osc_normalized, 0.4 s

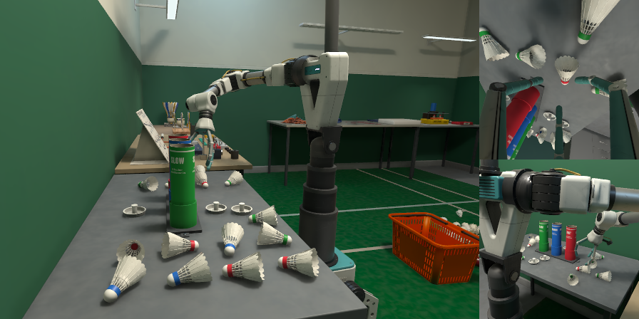R 487 -141 93, 15 40 -90, -96 27 -4, 77, tips 0 -45 199, 39 22 199, -39 22 199. Base. Camera 720 1104 374, -30 -93 -20, -95 30 2

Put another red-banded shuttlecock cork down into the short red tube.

[0.000, -0.001, -0.010, 0.003, -0.002, -0.004, 0.12, 0.000, 0.000, 0.000, 0.000, 0.000, 0.000, 0.000, 0.000, 0.000, 0.000, 0.000, 0.000]
